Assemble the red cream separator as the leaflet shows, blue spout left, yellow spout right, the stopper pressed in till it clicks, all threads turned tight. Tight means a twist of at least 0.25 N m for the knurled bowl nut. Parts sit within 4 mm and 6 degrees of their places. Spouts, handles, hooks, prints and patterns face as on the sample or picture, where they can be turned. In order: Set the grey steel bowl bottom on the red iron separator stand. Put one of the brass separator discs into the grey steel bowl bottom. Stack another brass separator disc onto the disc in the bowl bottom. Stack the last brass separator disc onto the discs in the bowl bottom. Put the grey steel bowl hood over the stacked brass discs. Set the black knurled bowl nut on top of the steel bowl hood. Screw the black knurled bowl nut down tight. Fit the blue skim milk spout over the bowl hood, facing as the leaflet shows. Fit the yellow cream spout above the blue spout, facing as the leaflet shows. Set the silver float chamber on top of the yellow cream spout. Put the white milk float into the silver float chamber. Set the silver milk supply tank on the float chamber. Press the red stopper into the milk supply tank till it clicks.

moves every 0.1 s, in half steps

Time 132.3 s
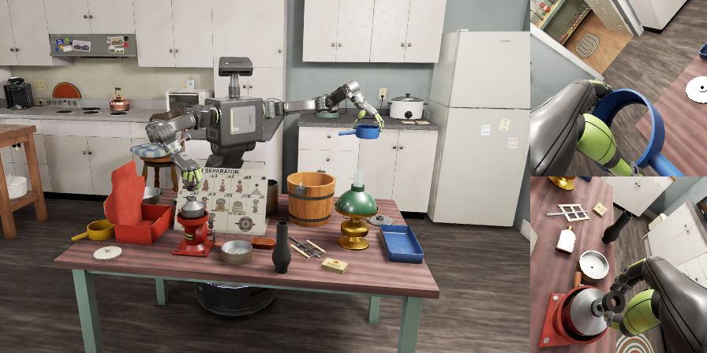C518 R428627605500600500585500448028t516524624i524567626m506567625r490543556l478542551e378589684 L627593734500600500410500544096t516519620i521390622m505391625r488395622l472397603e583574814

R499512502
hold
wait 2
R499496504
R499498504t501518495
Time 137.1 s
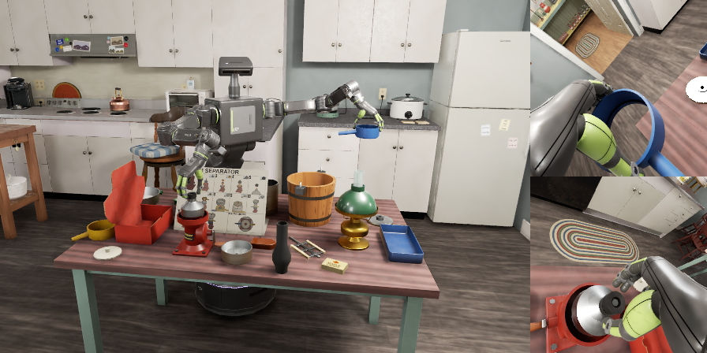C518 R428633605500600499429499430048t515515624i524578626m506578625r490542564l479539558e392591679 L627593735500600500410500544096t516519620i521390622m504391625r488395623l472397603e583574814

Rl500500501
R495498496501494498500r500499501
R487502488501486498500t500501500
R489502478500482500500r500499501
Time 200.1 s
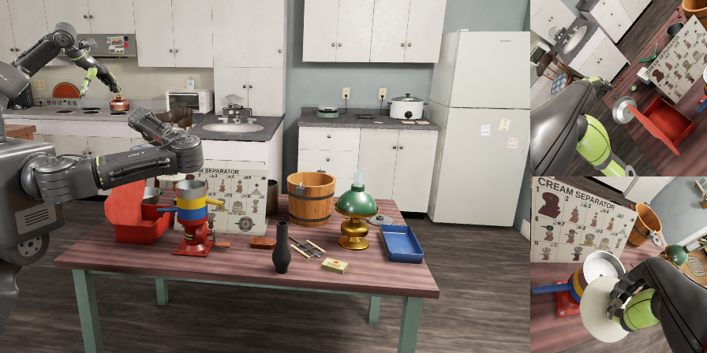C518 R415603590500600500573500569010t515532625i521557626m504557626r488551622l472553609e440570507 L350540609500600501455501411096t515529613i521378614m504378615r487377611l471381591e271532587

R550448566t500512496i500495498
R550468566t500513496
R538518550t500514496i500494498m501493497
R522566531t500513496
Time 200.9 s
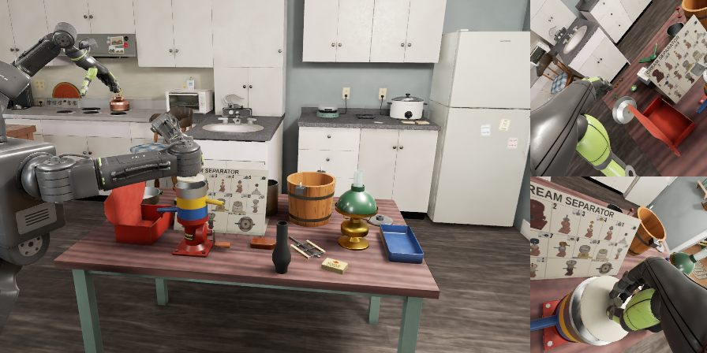C518 R427613606500600500573500568010t515533624i521557625m504557626r488551622l472553609e437576513 L350540609500600501455501411096t515529613i521378614m504378615r487377611l471381591e271532587

R495514496
R495506496
hold
hold
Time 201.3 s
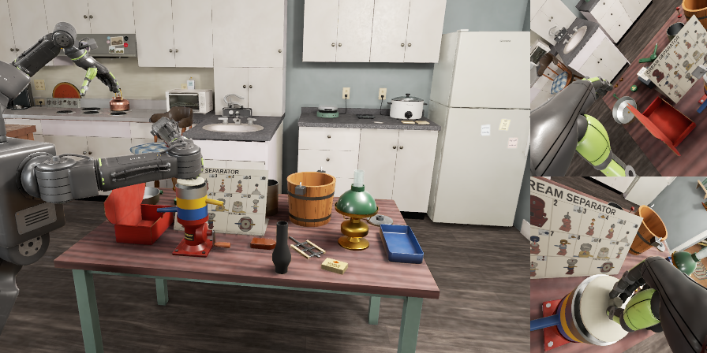C518 R427615606500600501573499568010t515533624i521557625m504557626r488551622l472553609e438577513 L350540609500600501455501411096t515529613i521378614m504378615r487377611l471381591e271532587

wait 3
R494498498
hold
Rm500492496
hold
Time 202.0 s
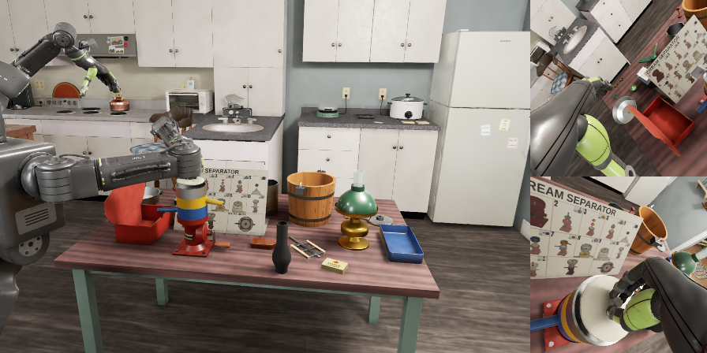C518 R427615606500600501573499568009t515533624i521557625m504557626r488551622l472553609e437577513 L350540609500600501455501411096t515529613i521378614m504378615r487377611l471381591e271532587

hold
R496506499499500498500
R498512499500500494500
R496522499
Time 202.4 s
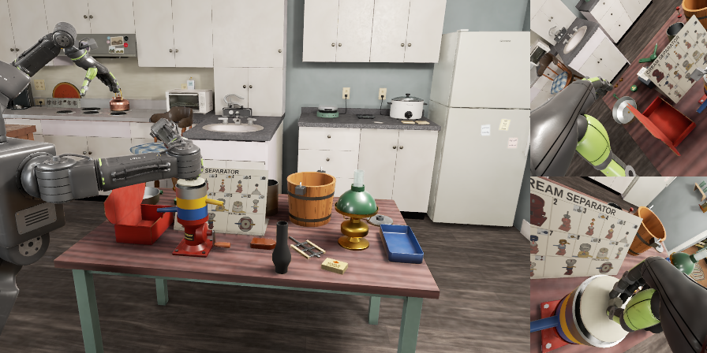C518 R427617606503600500573497568009t515533624i521557625m504557626r488551622l472553609e437577514 L350540609500600501455501411096t515529613i521378614m504378615r487377611l471381591e271532587

R496530499
R497536497
R497536495
R497528495
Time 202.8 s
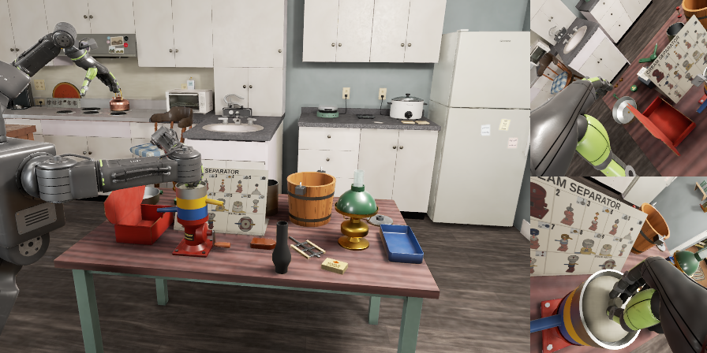C518 R427624606503600500573497568009t515533624i521557625m504557626r488551622l472553609e437581514 L350540609500600501455501411096t515529613i521378614m504378615r487377611l471381591e271532587

R497518497
R497510497
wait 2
Rt500506498i500497499m500496498
R497500497t500499500i500499500m500499500
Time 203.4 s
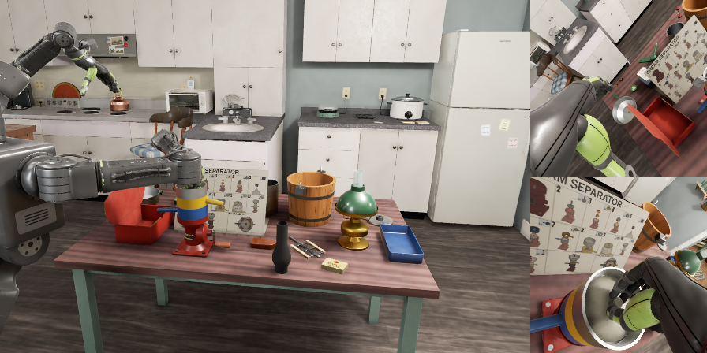C518 R427625606503600500573497568010t515532624i522557625m504557626r488551622l472553609e437582514 L350540609500600501455501411096t515529613i521378614m504378615r487377611l471381591e271532587

R495500496500502500500t500498500i500502500m500502500r500502500l500502500
Rt500496500i500504500m500504500r500505500l500505500
R497498497t500491500i500512500m500513500r500517500l500515500
R497496497t500488500i500513500m500514500r500514500
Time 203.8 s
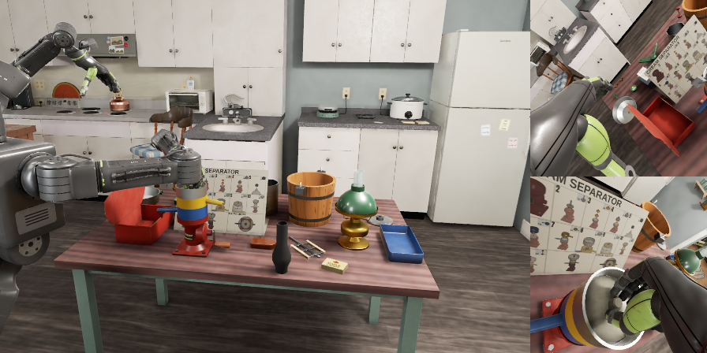C518 R427625606503600500574497568025t515525625i522565626m504566626r488562622l472563609e437582514 L350540609500600501455501411096t515529613i521378614m504378615r487377611l471381591e271532587

R497488497t500494500m500509500l498513500
R495476496t500503500i499500500m500499500r500503500l501504500e486492527
R488460490l501501500e484480527
R476448481498498499500
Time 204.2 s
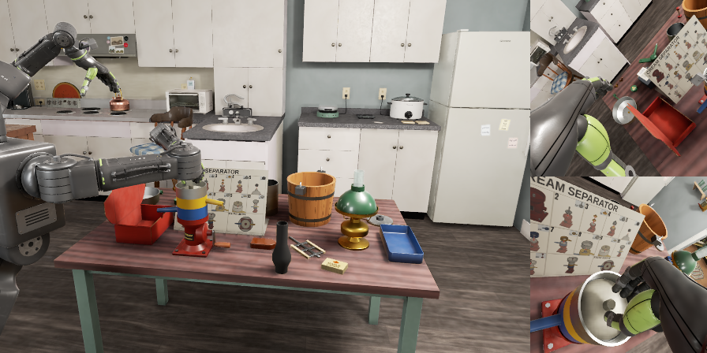C518 R426619605503600500573497568028t515525625i521568626m504568626r488568622l472570609e437579514 L350541609500600501455501411096t515529613i521378614m504378615r487377611l471381591e271532587

R457450461494496507500
R437460445490492514500
R427482436485490517500
R421498432483490516500
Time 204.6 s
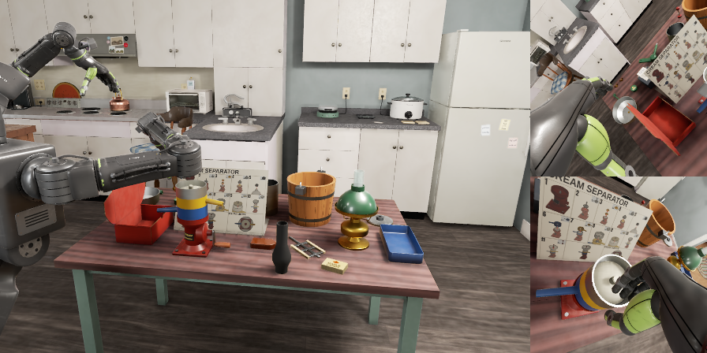C518 R413612593495600492569509572027t516526625i521568626m504568626r488568622l472570609e438575512 L350540608500600501455501411096t515529613i521378614m504378615r487377611l471381591e271532587

R421510432482490518500
R423520433482488518500e497512510
R424528431481488517500
R423532433481490517500
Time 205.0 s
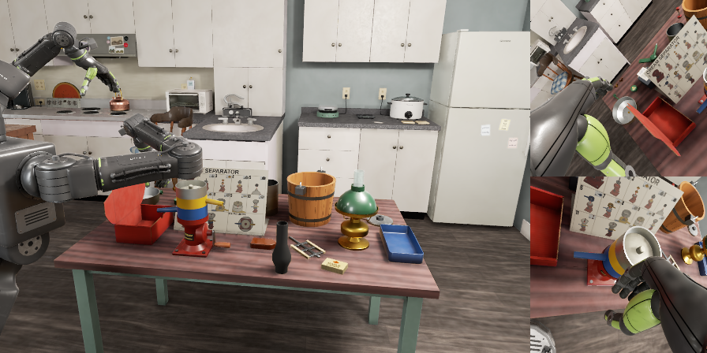C518 R397616579484596479561526575027t516526625i521568626m504568626r488568622l472570609e439576510 L350540609500600501455501411096t515529613i521378614m504378615r487377611l471381591e271531587

R423536433481490517500
R427532436483488516500
R435530442484490514500
R447524454487492511500
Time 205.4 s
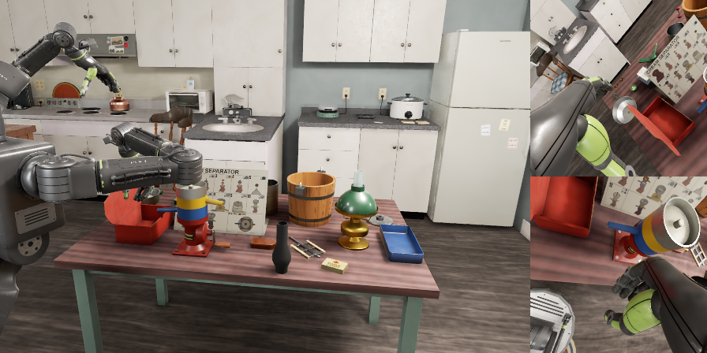C518 R383623565477591466551542575027t516526625i521568626m504568626r488568622l472570609e439581511 L350540609500600501455501411096t515529613i521378614m504378615r487377611l471381591e271532587

R462516466490494507500
R475510478495496505500
R487506488497498503500
hold
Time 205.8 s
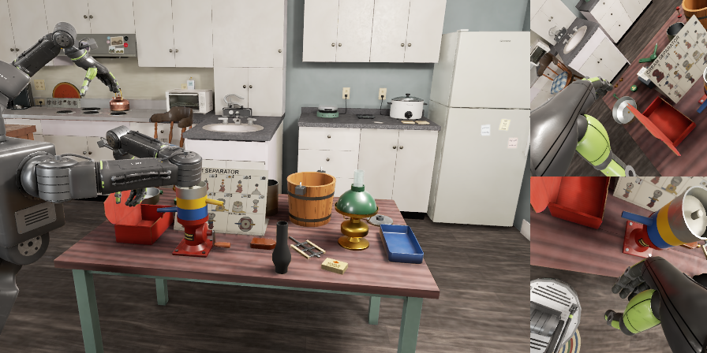C518 R379625561475589461548546575027t516526625i521568626m504568626r488568622l472570609e438583513 L350540609500600501455501411096t515529613i521378614m504378615r487377611l471381591e271532587

hold
hold
B499502499
B498509496
B495518492
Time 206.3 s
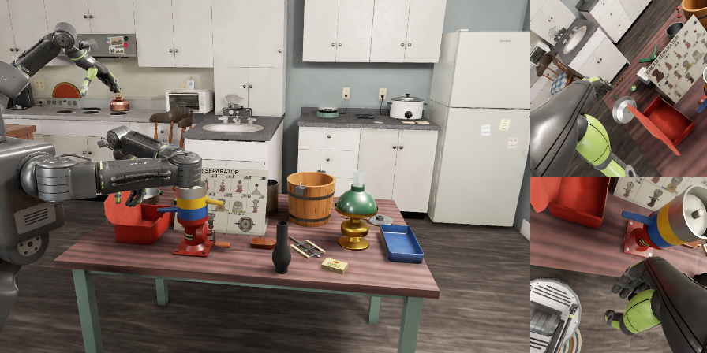C518 R378625561474589462548546574027t516526625i521568626m504568626r488568622l472570609e437583512 L350540608499600501455501411096t515529613i521378614m504378615r487377611l471381591e270532588

B493527488
B491536484
B489544481
R492500500 B487551478
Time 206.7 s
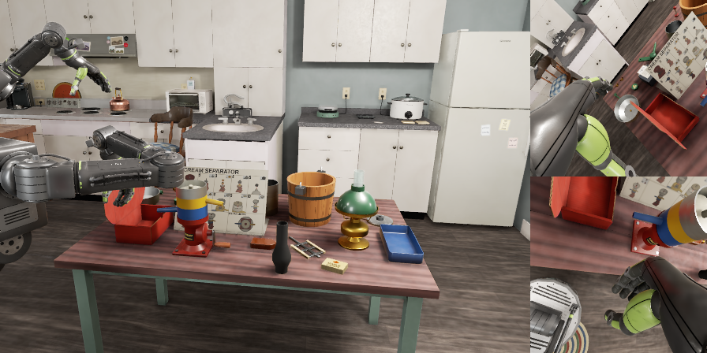C518 R366625562473589463552546572027t515526625i521568626m504568626r488568622l472570609e422583510 L339540610500600501451501413096t515529613i521378614m504378615r487377611l471381591e259532594

B485556476
B484559474
B483561473
B484563472
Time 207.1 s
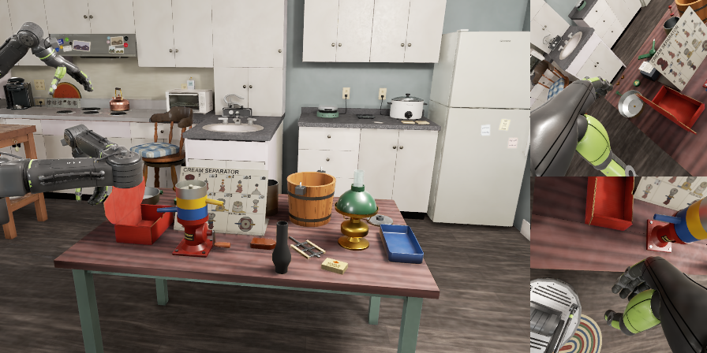C518 R343624564471589465558546568027t515526625i521568626m504568626r488568622l472570609e398583506 L320540614501600501444501417096t515529613i521378614m504378615r487377611l471381591e244532603

B485562472
B485561472
B486558474
B487553477
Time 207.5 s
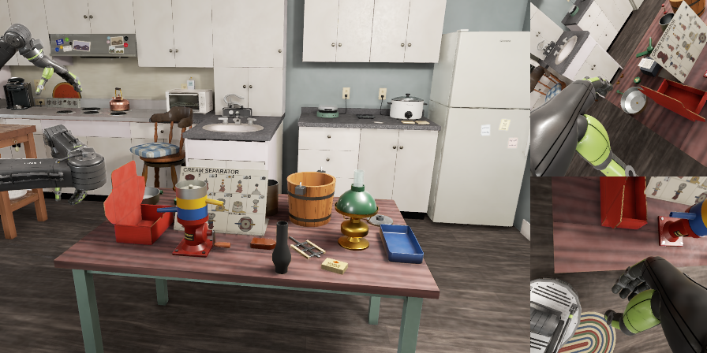C518 R324625568467589468563546562027t516526625i521568626m504568626r488568622l472570609e372584505 L306541620500600501437501422096t515529613i521378614m504378615r487377611l471381591e228532614

B488547479
L504500493 B490539482
B492531486
B494523490
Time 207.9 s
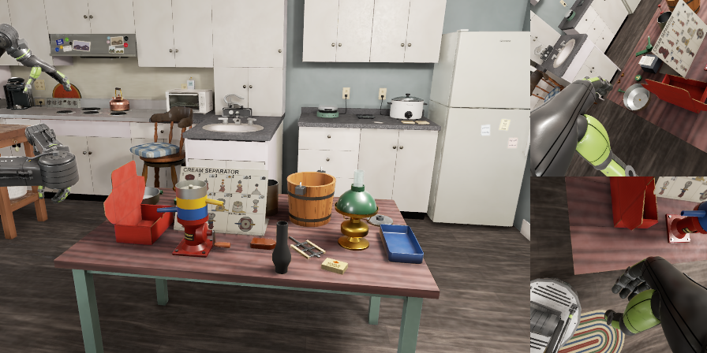C518 R309624571466589469566546559027t516526625i521568626m504568626r488568622l472570609e355584505 L294540624500600501433501426096t515529613i521378614m504378615r487377611l471381591e218531622

B496513494
B499505498
B504505499
B509511497
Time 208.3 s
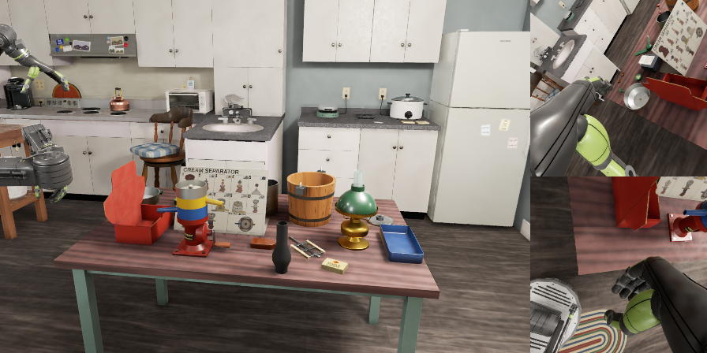C518 R307624572465589470567546558027t516526625i521568626m504568626r488568622l472570609e352584506 L293540624500600501432501426096t515529613i521378614m504378615r487377611l471381591e215531625

B514518494
B518525492
B523532491
B527539489
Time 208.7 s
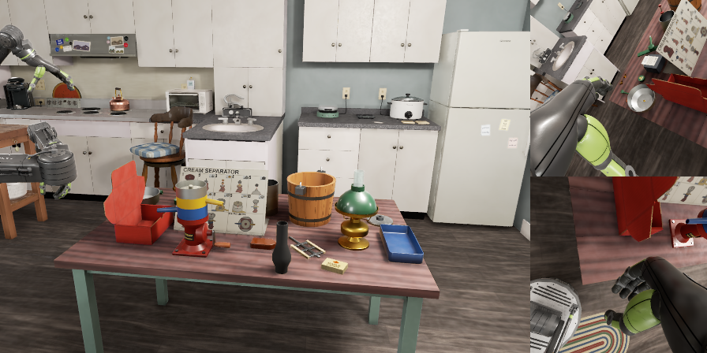C518 R306625583464589471568546557027t515526625i521568626m504568626r488568622l472570609e349584518 L293540637500600501431501428096t515529613i521378614m504378615r487377611l471381591e214532639

B530543487
B533546485
B537549485
B539553484
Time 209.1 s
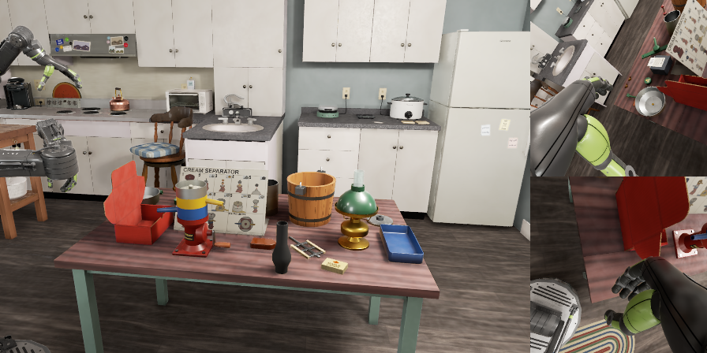C518 R304624599463589473570546555027t515526625i521568626m504568626r488568622l472570609e343584539 L293540652500600502428501431096t515529613i521378614m504378615r487377611l471381591e214533665

B541555483
B542557483
B542556483
B541555483
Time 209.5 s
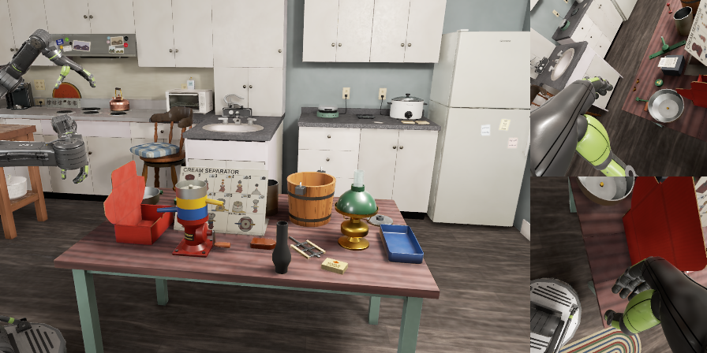C518 R302625630462589474573546550027t515526625i521568626m504568626r488568622l472570609e338584563 L294541684500600501424501435096t515529613i521378614m504378615r487377611l471381591e216533695

B539553484
B537552485
B535548485
B532544486
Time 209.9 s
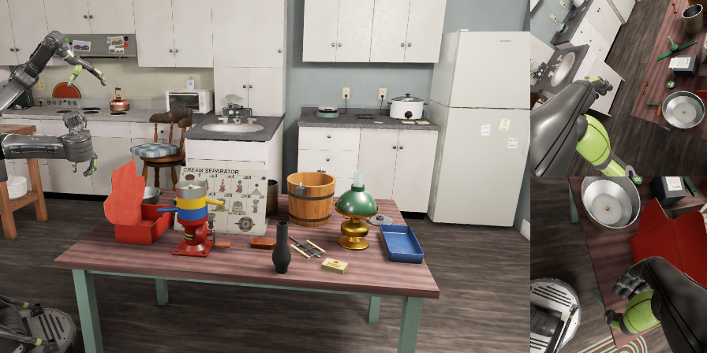C518 R302625654460589476576546546027t515526625i521568626m504568626r488568622l472570609e335584585 L297541708500600501421501439096t515529613i521378614m504378615r487377611l471381591e219533723

B528539488
B524533490
B520527492
B515520494
